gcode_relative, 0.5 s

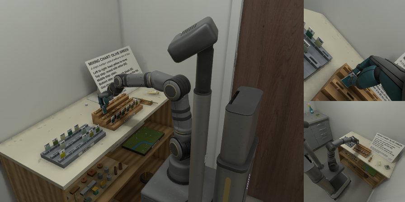R 537 -41 908, 12 0 -99, 99 0 12, 0, tips 12 35 104, 18 44 105, 1 44 105. Base. Camera -280 794 1535, 47 -75 -46, -86 -51 -3

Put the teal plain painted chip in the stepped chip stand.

G91 G1 X0.4 Y-0.5 Z-16.1 A0.4 B-1.9 C1.5 S0.0
